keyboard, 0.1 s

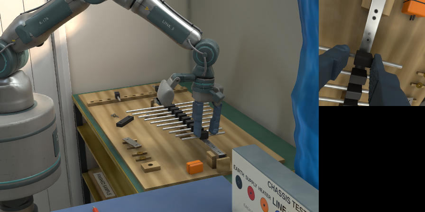R 94 621 1512, -11 99 -4, -94 -12 -33, 37. Base. Camera 707, -2 33 94, 100 5 0

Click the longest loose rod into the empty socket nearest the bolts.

> r10 w1
